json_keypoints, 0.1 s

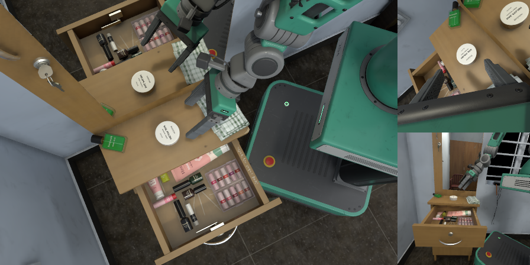R 461 192 782, 43 43 -80, 36 -89 -28, 86. Camera 373 386 1550, 7 -21 -98, -94 -33 0
{"arm": {"points": [410.0, 140.6, 877.5, 442.0, 238.7, 796.5, 480.3, 144.4, 766.8]}}

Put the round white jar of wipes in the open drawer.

{"arm": {"points": [424.5, 163.3, 851.6, 460.1, 255.4, 765.2, 513.3, 164.3, 755.1]}}
